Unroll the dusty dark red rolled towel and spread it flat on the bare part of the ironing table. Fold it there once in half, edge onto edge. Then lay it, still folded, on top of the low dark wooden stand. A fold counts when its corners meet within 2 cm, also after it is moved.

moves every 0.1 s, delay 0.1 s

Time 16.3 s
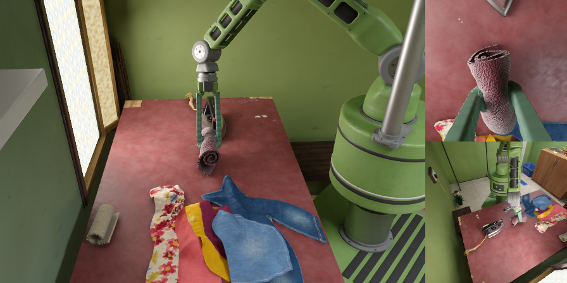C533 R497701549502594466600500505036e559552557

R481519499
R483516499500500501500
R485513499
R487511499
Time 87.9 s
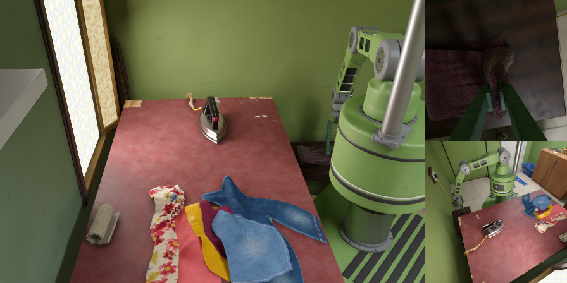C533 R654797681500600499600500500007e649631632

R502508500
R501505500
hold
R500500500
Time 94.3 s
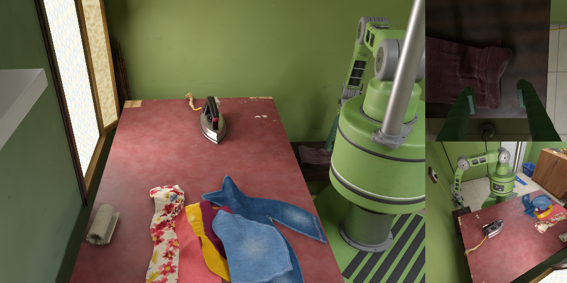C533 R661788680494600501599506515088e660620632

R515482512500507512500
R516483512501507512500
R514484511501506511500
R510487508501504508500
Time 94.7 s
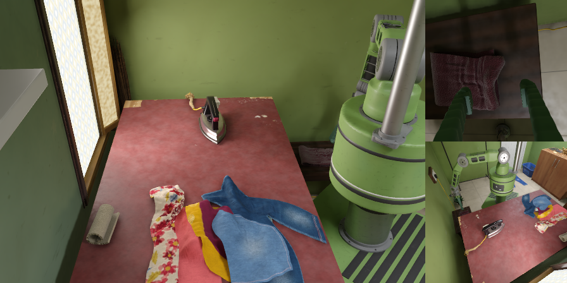C533 R668780684478597503597522505090e672619629

R507492505501503505500
hold
R501499501500501501500
hold
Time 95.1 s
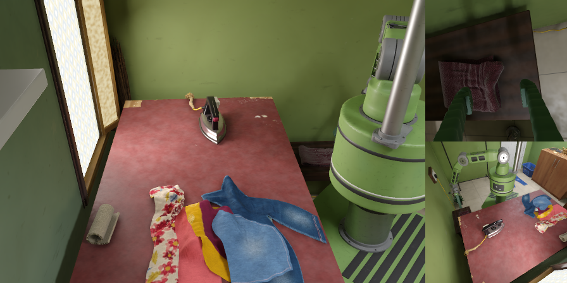C533 R670777686471596505596529502090e675620628

hold
R498504501
R496508503500500499520
R492513505501500497500
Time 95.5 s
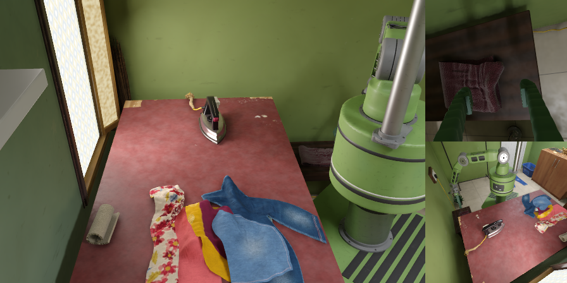C533 R670778687471596505596529501090e674622628

R489517507502500497500
R487521509502500496500
R487523510501500496500
R486523510502500496500
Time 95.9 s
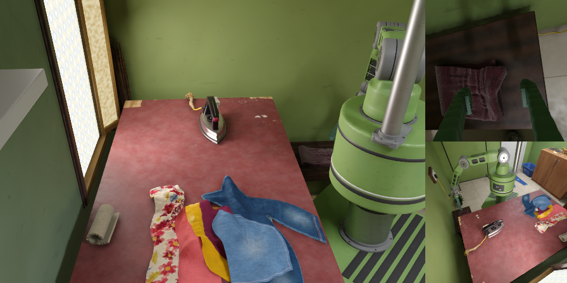C533 R666784690475597507597525502094e670627629

R488524510502501496500
R490523508502501497500
R492521505
R494519503501500499500
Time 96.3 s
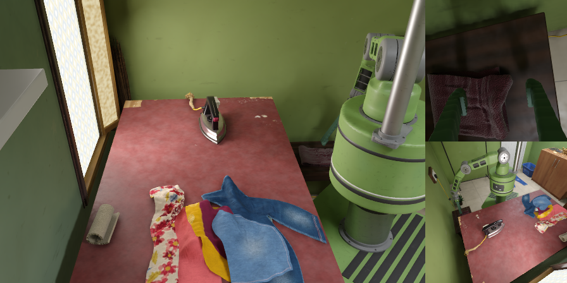C533 R661795694481598508598519502110e663638629

R496518502
R497515502
R496511502
R494507503
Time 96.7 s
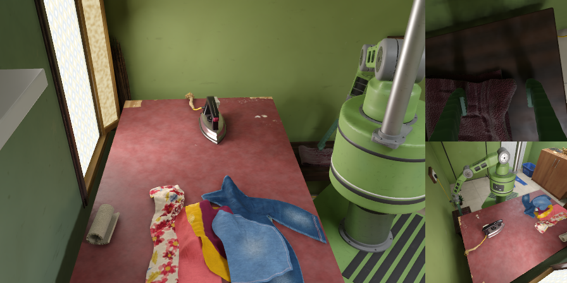C533 R658803695481598508598519502110e660650626

R492505504
R491502505501500500500
R491500505
R492499505
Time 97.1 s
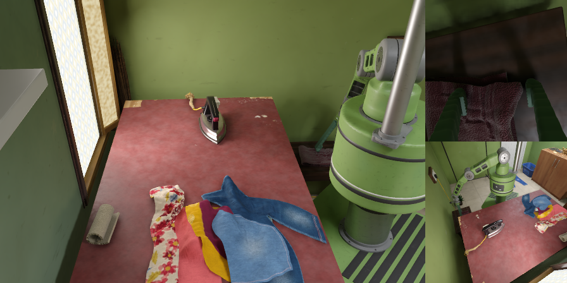C533 R655805696482598509598518502110e658652625

R493499504501500500500
R492499504
R492498504501500500500
R492498504
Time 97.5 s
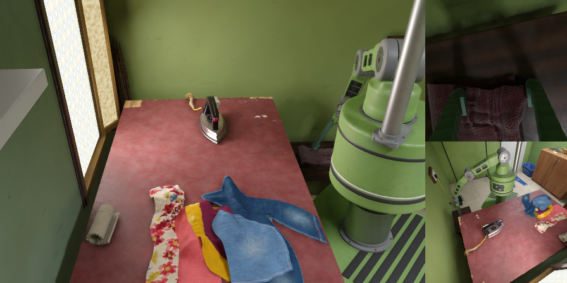C533 R651804698482598510598518502110e656652626

R493498504
R494499503
R494499503
R495500502
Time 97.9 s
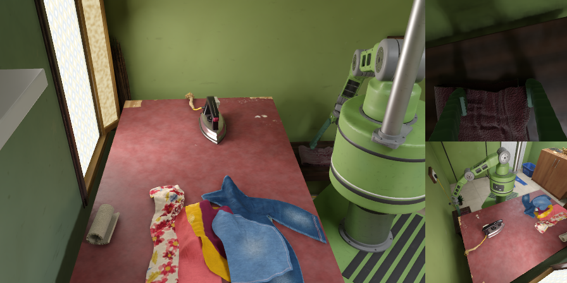C533 R648803700482598510598518502110e654652626

R497500501
hold
hold
hold
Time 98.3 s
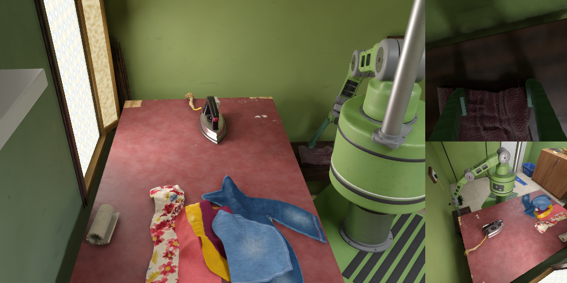C533 R647803700482598511598518502110e653652626

R501500500
R503499500
R505498499
R507496499
R510492499
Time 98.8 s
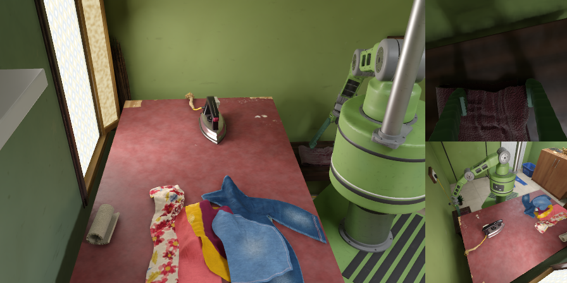C533 R649803700482598511598518502110e654651626

R511488498
R511484496
R510481496500500500480
R511479494499500501500
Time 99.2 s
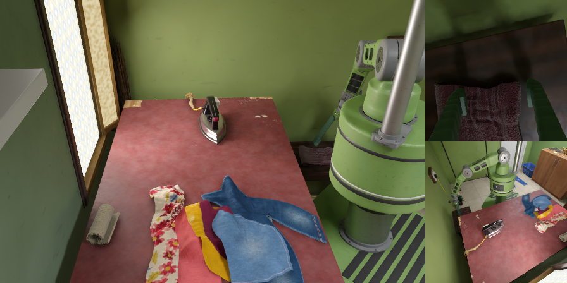C533 R654796699482598511598518502110e658640629

R513478492499500502500
R515478489498500503500
R516480486497499503500
R519480485497499504500
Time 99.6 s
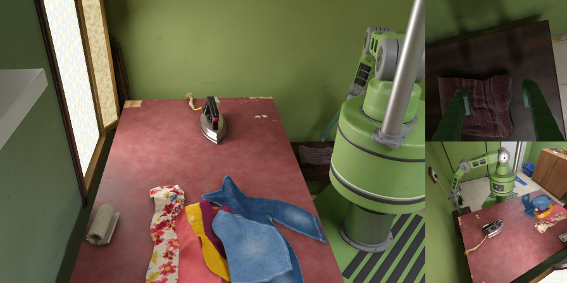C533 R660786694478597509598522502090e665629630

R520480485497500504500
R518482485497500504500
R514486488498499503500
R510490491498499502500
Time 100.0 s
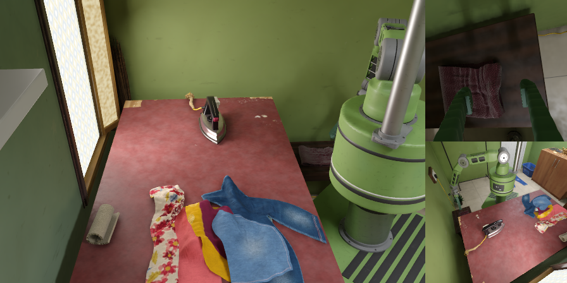C533 R668779688472596507596527502090e673621629

R507493494498500501500
R503497497499500501500
hold
R500500500
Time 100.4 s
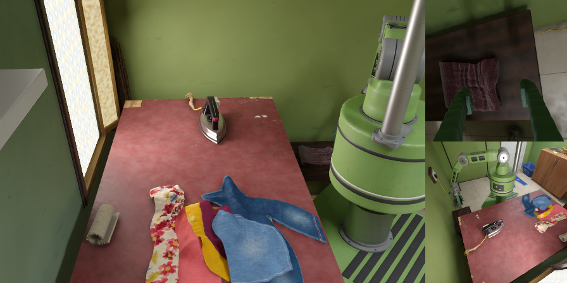C533 R670777686471596506596529501090e675620628

hold
R500500500500499500500
R500500501501496500500
R499499502502491499500
R499498505504484499500
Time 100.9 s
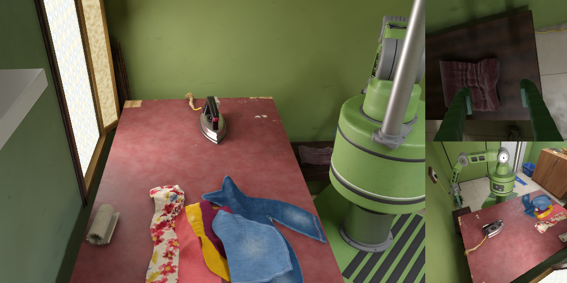C533 R670777687471596505596529506090e675620628

R499498508505476499500
R498497509507468499500
R497496511509462498500
R498496511510461498500
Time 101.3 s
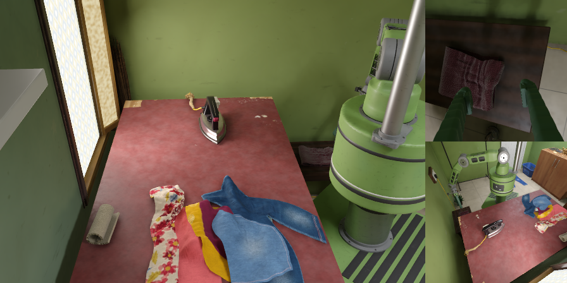C533 R669776690471596502585525546090e673623629

R499497511510462498500
R498497511509462498500
R498496511509462498500
R498496511509463498500
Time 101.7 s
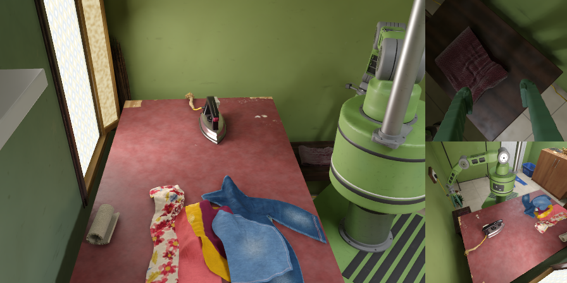C533 R669774694473596500551515585090e670626629

R498496511509463498500
R498496511510461498500
R498496512510461499500
R499497511508465499500
